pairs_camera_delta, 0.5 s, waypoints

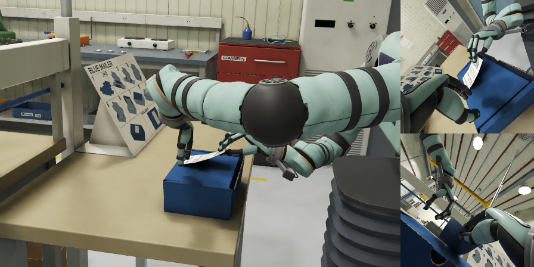R 57 42 1050, -93 36 9, -37 -91 -19, 0, tips 13 36 105, 18 46 105, 3 44 106. L -38 55 963, -5 95 30, -17 28 -94, 31, tips 12 -18 104, 18 -61 105, 4 -61 106. Base. Camera 1255, 4 -96 -29

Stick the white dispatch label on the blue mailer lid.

R: position x=+0 y=+1 z=+0 rotation rx=+0.0 ry=+0.0 rz=-0.1 thumb thumb_x=+0 thumb_y=+10 thumb_z=-3 index index_x=-1 index_y=-6 index_z=-2 middle middle_x=+0 middle_y=-3 middle_z=-1 | L: position x=+6 y=-14 z=+58 thumb thumb_x=+0 thumb_y=+0 thumb_z=+0 index index_x=+0 index_y=-1 index_z=+0 middle middle_x=+0 middle_y=+0 middle_z=+0 | base forward=+0 left=+0 turn_left=+0.0
